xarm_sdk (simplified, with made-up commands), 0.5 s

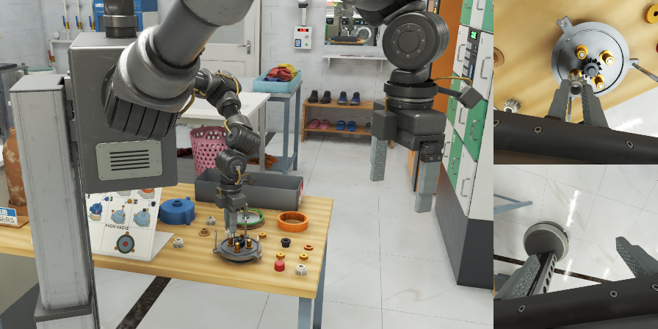R 416 -478 505, 0 0 -100, 0 -100 0, 110. L 339 257 93, 0 0 -100, 27 -96 0, 20. Base. Camera 30 -1045 765, 25 91 -33, 96 -26 1
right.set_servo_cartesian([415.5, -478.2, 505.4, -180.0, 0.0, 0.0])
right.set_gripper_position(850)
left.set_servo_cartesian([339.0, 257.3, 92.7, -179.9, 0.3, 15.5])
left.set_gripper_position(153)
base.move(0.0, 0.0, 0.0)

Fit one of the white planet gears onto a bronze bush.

right.set_servo_cartesian([415.7, -478.1, 505.3, -180.0, 0.0, 0.0])
left.set_servo_cartesian([337.7, 258.2, 84.8, -180.3, 0.0, 16.5])
left.set_gripper_position(0)
base.move(-0.1, 0.0, 0.0)
